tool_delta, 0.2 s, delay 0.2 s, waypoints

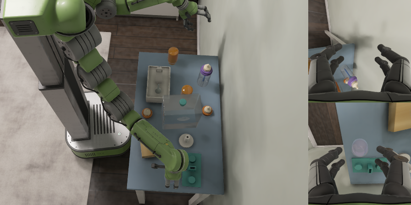R 95 1324 262, 0 100 0, 6 0 100, 83, tips 18 -49 146, 18 49 147, -18 49 146, -18 -49 146. L 250 1201 1011, 63 77 -1, 77 -63 5, 85, tips 19 51 146, 18 -50 147, -18 -50 147, -18 50 147. Base. Camera 1407, 1 91 42, 100 -1 0

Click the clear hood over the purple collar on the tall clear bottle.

R500500507501499500493t500505500i500495500m500494500r500506500 L500500500500500500501t500500500i500499500m500500500r500500500 B500500500
